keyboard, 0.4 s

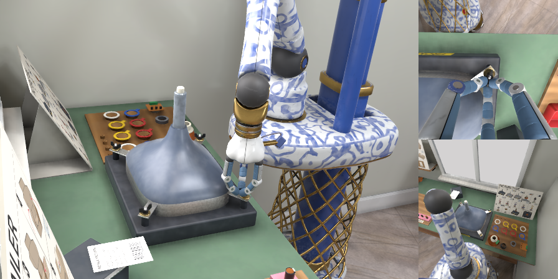R 124 621 964, 1 100 0, -13 0 -99, 3, tips 0 -10 146, 4 7 146, -10 5 146. Base. Camera 711, 4 46 89, 100 -8 0

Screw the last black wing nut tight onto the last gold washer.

> d14 s4 q14 z45 thumb 0 -23 0 index 20 11 -1 middle -20 12 0 B 0 0 0.1
